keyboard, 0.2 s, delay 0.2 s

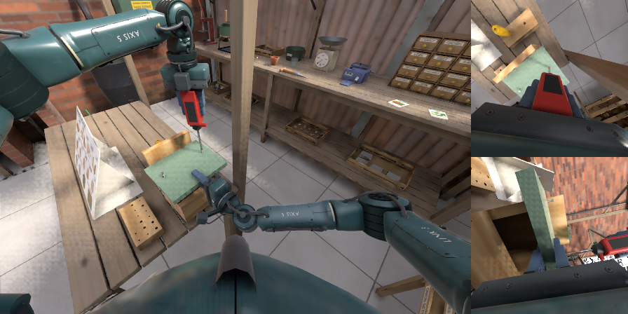R -124 420 349, -73 1 69, -2 -100 -1, 18. L -123 247 454, 2 100 1, 100 -1 -8, 42. Base. Head 0 44. Camera 631, 0 69 72, 100 0 0

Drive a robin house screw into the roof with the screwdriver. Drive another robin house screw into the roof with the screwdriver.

R> x18 L> d1 f3 x10
